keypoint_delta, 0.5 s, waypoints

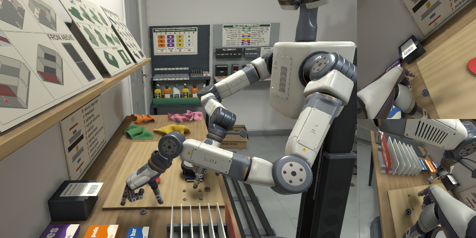R 88 465 786, 1 100 0, -74 0 -67, 72, tips 15 -12 123, 15 105 124, 6 44 75, -10 40 66, -22 39 59. L -128 477 680, 0 100 0, 100 0 3, 72, tips 15 12 123, 15 -106 124, 6 -43 74, -10 -40 66, -21 -39 60. Base. Camera 522, -1 29 96, 100 2 0

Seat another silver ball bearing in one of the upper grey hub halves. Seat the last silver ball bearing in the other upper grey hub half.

R500513501470500473529500526t501528485i500472484m500500500r500500500l501500500 L501513500459500500540499502t501472484i501530484m500500500r500500500l500500500 B500500500
